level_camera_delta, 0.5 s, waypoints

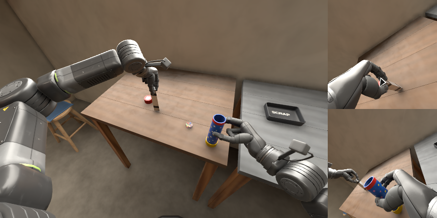R 164 382 273, -90 21 39, 39 -3 92, 33, tips 16 22 124, 24 70 125, 6 70 125, -10 43 56, -22 42 51. L -70 353 481, 0 100 0, -22 0 -97, 12, tips 15 -32 124, 24 -56 125, 6 -61 125, -10 -40 63, -21 -39 57. Base. Head 23 36. Camera 482, -5 71 71, 100 7 0

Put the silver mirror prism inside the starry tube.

R499503500499500500486t499514497i499492499m500492497r500500500l500500500 L504476495501503501488t501494499i499503499m500503499r500499498l500499498 B500500500
